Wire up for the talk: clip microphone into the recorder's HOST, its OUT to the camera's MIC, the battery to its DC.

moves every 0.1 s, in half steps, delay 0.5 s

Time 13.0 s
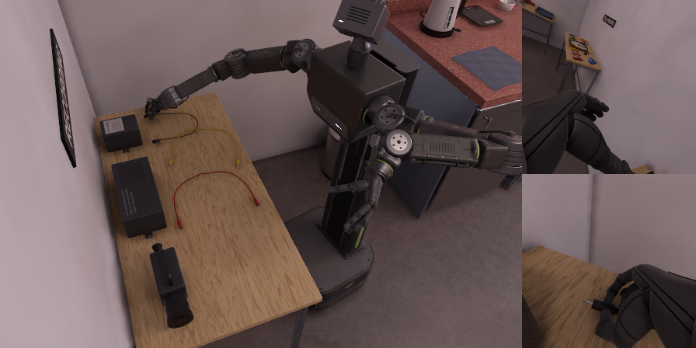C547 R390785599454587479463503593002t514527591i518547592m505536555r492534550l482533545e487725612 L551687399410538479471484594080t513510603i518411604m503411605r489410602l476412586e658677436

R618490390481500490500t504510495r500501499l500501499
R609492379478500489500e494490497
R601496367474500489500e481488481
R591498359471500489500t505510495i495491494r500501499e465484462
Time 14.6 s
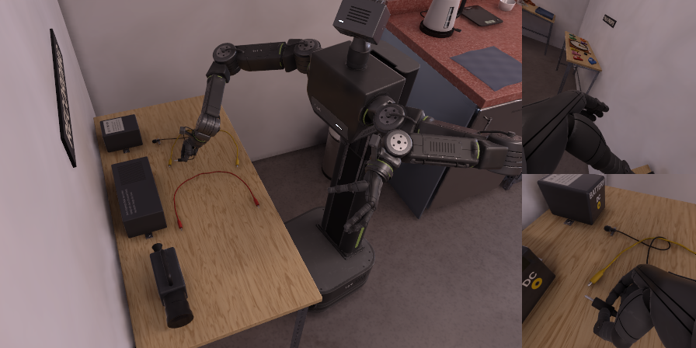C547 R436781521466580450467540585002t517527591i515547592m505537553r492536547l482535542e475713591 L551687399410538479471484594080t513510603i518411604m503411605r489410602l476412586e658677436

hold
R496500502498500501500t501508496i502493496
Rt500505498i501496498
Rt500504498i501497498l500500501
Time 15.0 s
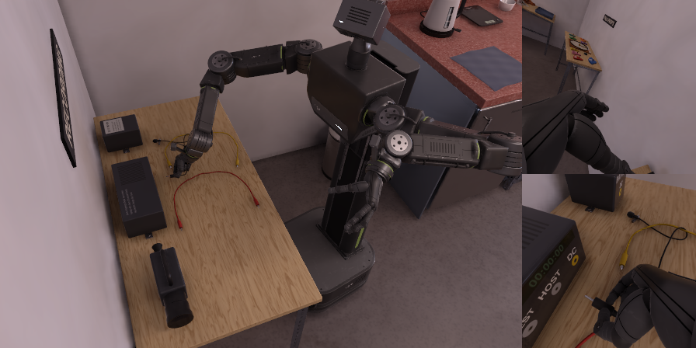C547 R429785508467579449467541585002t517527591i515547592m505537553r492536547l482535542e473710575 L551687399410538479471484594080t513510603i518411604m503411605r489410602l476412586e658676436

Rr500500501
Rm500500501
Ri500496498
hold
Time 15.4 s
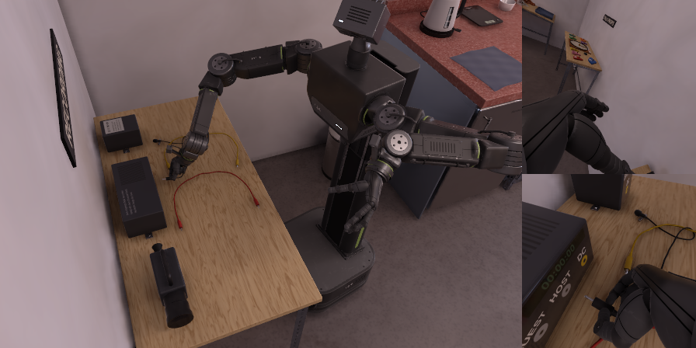C547 R427786508466579448467542585002t517527591i516547592m505537553r492536547l482535542e474711574 L551687399410538479471484594080t513510603i518411604m503411605r489410602l476412586e658676436

hold
hold
Rt500505498i501495497
Rm500500499
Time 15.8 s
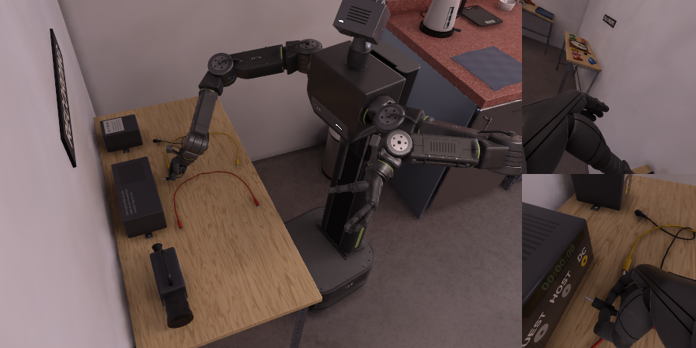C547 R427786508466578448467542585002t516527590i516547592m505537554r492536548l481535543e474711574 L551687399410538479471484594080t513510603i518411604m503411605r489410602l476412586e658676436

Rr499500499
hold
R499500503499500498500t500505498
R493500499503496494500
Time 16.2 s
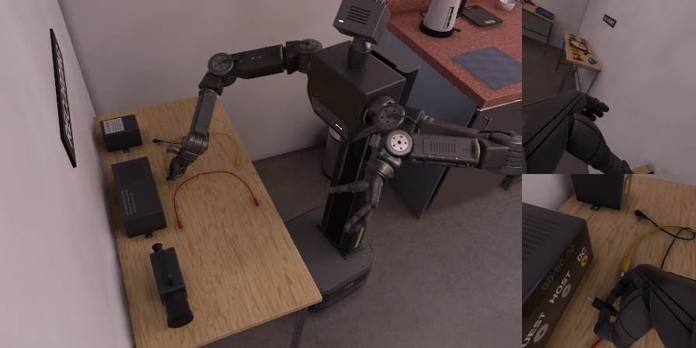C547 R427786508466578448467542585002t516527590i515547592m505537554r492536548l481535543e474711574 L551687399410538479471484594080t513510603i518411604m503411605r489410602l476412586e658676436

R484500495505494488500
R476500493506492485500
R476500493504492486500
R478500494
R482498496
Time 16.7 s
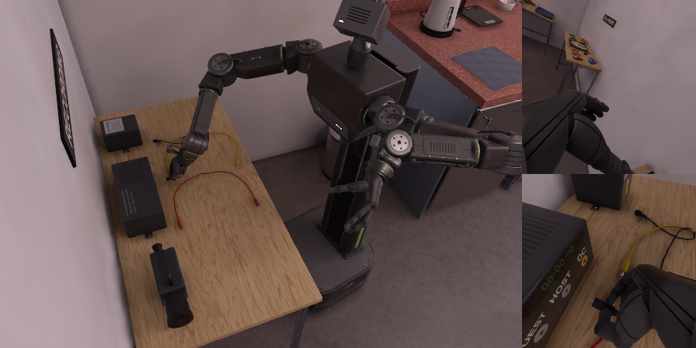C547 R427786508467579448467542585002t516527590i515547592m505537553r491536547l481535543e474711574 L551687399410538479471484594080t513510603i518411604m503411605r489410602l476412586e658676436

R486498496
R487498498
R490500499
R490500499
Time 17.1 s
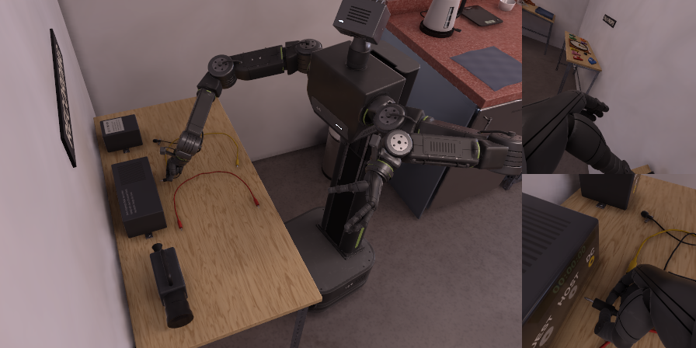C547 R424786507475582449467542584002t515527590i515547592m505537553r491536547l481535543e474711570 L551687399410538479471484594080t513510603i518411604m503411605r489410602l476412586e658676436

R492500498
R492498498
hold
hold
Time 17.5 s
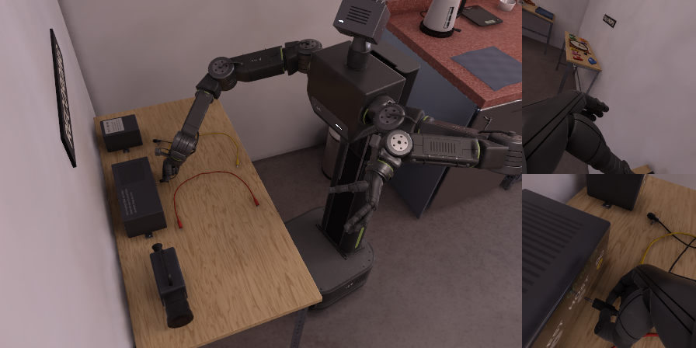C547 R421786506476583449466542584002t515527590i515547592m505537553r491536547l481535543e474712568 L551687399410538479471484594080t513510603i518411604m503411605r489410602l476412586e658676436

Ri501493496
Rt501506498
Rt501507497i502492495
Rt501509496i502491494
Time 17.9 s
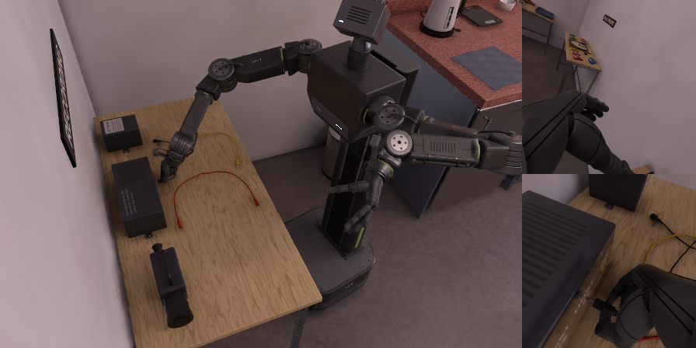C547 R420786505476583449466542584002t515528590i515547592m505537553r491536547l481535543e475712567 L552687399410538479471484594080t513510603i518411604m503411605r489410602l476412586e658676436

Rt502516492i503485489m500500501
Rt504523485i505478482
R497498499t504524484i505478481
R495498498t504525484i505477480m500500499
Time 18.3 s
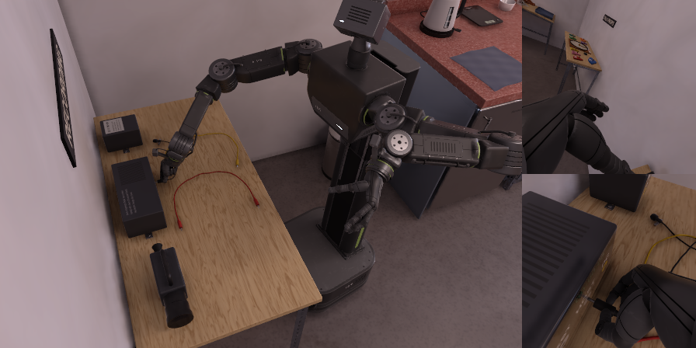C547 R420786505476583449466542584002t515528590i515547592m505537553r491536547l481535543e475712567 L552687399410538479471484594080t513510603i518411604m503411605r489410602l476412586e658676436

R491498496t504525483
R488498495i506477479
R487498493
R488498495
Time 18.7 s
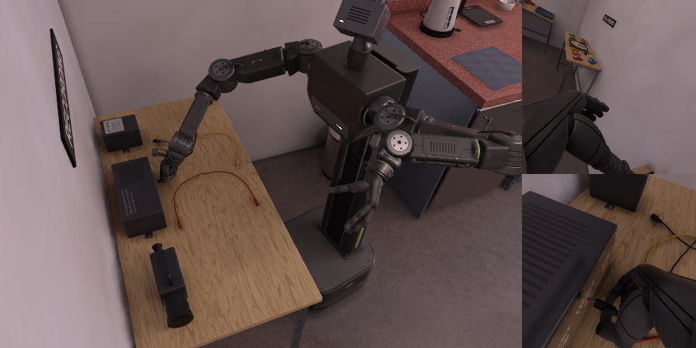C547 R419786505476583449466542584002t514528590i516547592m505537554r491536547l481535543e475712566 L551687399410538479471484594080t513510603i518411604m503411605r489410602l476412586e658676436

R487496493
R487496493
R486496492
R484496491t506523485
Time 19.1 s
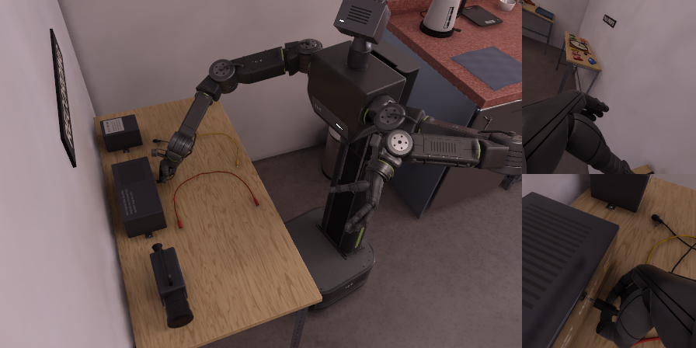C547 R418786504476583449467542584001t514529591i515548592m505537553r491536547l481535543e475712565 L552687399410538479471484594080t513510603i518411604m503411605r489410602l476412586e658676436

hold
hold
R493496495
hold
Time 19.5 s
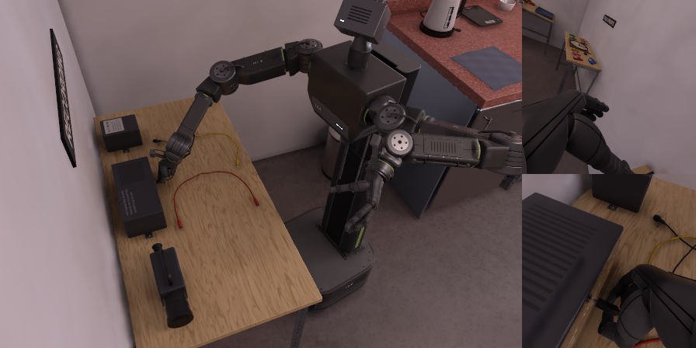C547 R417786504476583449467542584000t512530590i515548592m505537553r491536547l481535543e475713563 L552687399410538479471484594080t513510603i518411604m503411605r489410602l476412586e658677436

hold
R496498497
R497498499
R502498504
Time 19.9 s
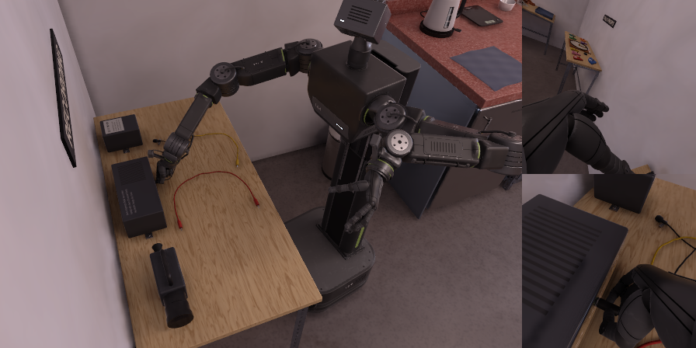C547 R416786503476583449467542584000t511530590i515548592m505537553r491536547l481535543e476713562 L552687399410538479471484594080t513510603i518411604m503411605r489410602l476412586e658677436

R507500505
Rt508522486i507475478
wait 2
Rt505521487i506477480m500501500l500500499
Rt505517490i505480484m500501499r500501499
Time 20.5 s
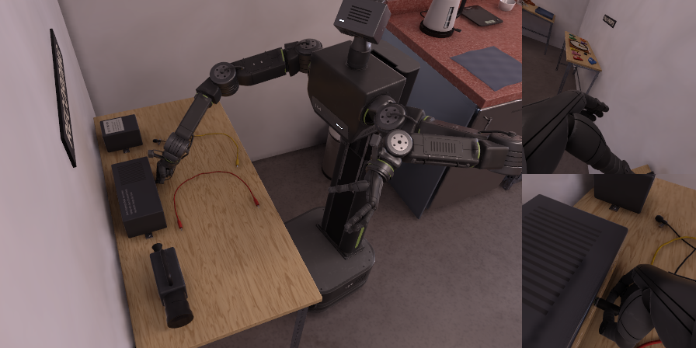C547 R416786503476583449467542584000t512530590i515548592m505537553r491536547l481535543e475713563 L551687399410538479471484594080t513510603i518411604m503411605r489410602l476412586e658677436

Rt504512494i504484488
R501498502t502507497i502491495
R498498501t500501500i500500501m500499501r500499501l500500501
Rt499500500i500501500
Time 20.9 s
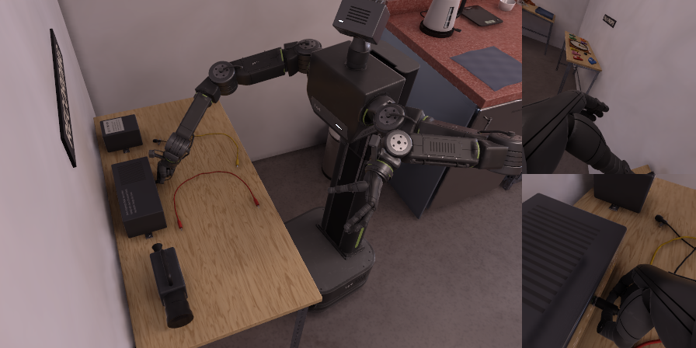C547 R417786504476583449466542584001t514530590i515548592m505538552r491536547l481535543e475713564 L551687399410538479471484594080t513510603i518411604m503411605r489410602l476412586e658676436

Rt500499500i499502500
R500494504t500498499i499502499
R503484510t500497500i499502500
R511470517500498500500t500492500i499509499m500500503r500499502l501499502
R524456523501496502500t500494500i499508499m500499506r500499504l501499503
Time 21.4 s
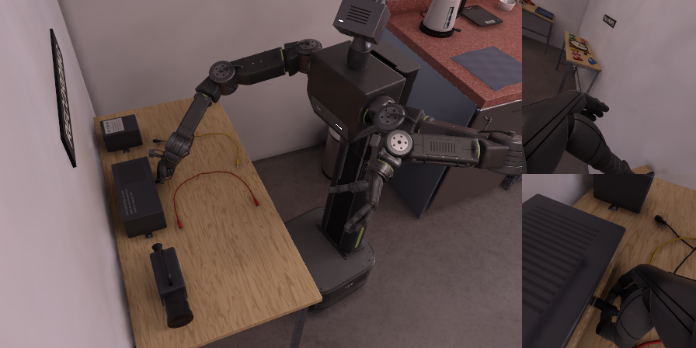C547 R417786504476583449466542584003t514528591i516549593m505537553r491536547l481535543e475713564 L552687399410538479471484594080t513510603i518411604m503411605r489410602l476412586e658676437

R535446531504488503500i499505499m500499507r500499503l501498504
R546440546507478505500t501500500i500501500m500500505r501498503l500500503
R540448569509462509500m500500504r500498503l500500501
R527466599514448513500l500500501
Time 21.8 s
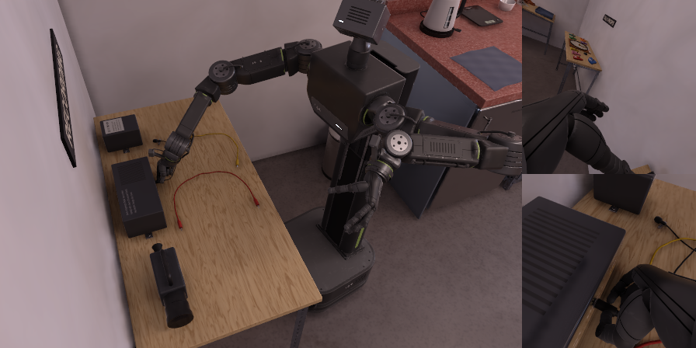C547 R417784504476583449466542584008t513524590i515553592m505537553r491535548l481535544e475711566 L551687399410538479471484594080t513510603i518411604m503411605r489410602l476412586e658676436

R513484623516438516500r500501503l501499502
R501494636515432519500r500501501l500500501
R499500640513430520500r500501501l500500501
R496500639512430523500r500500501l500500501
